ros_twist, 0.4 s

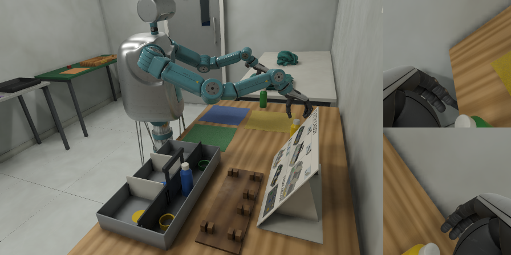R 689 -291 160, 3 0 -100, 99 -11 3, 48, tips 15 15 124, 21 79 126, 4 79 125. L 656 205 159, 3 0 -100, -99 11 -3, 48, tips 15 -15 124, 21 -78 125, 4 -78 125. Base. Camera 258 -1367 678, -5 89 -45, 100 1 -9

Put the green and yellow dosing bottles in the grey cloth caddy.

right_twist: {linear: {x: 0.001, y: -0.003, z: -0.069}, angular: {x: 0.00, y: 0.00, z: 0.00}}
right_gripper: {position: 0.048}
right_thumb: {thumb_x: 0.000, thumb_y: 0.000, thumb_z: 0.000}
right_index: {index_x: 0.000, index_y: 0.000, index_z: 0.000}
right_middle: {middle_x: 0.000, middle_y: 0.000, middle_z: 0.000}
left_twist: {linear: {x: 0.001, y: 0.000, z: -0.070}, angular: {x: 0.00, y: 0.00, z: 0.00}}
left_gripper: {position: 0.048}
left_thumb: {thumb_x: 0.000, thumb_y: 0.000, thumb_z: 0.000}
left_index: {index_x: 0.000, index_y: 0.000, index_z: 0.000}
left_middle: {middle_x: 0.000, middle_y: 0.000, middle_z: 0.000}
cmd_vel: {linear: {x: 0.000, y: 0.000}, angular: {z: 0.000}}
